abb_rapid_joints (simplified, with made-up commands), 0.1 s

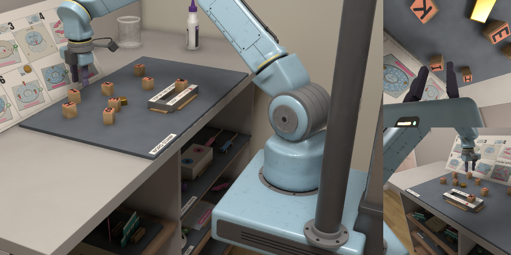R joints 19 45 35 77 -49 78 -74, 658 8 76, 0 0 -100, -95 32 0, 38. Torso joints 535. Camera -181 1051 573, 40 -81 -44, -90 -44 0
MoveAbsJ [18.5,44.8,35.0,77.2,-48.5,78.2,-74.0], v10, fine, tool0;
g_MoveTo 37.9;
Set_torso [534.6];

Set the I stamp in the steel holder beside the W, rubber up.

MoveAbsJ [15.9,47.3,34.0,73.3,-49.2,79.5,-73.2], v200, fine, tool0;
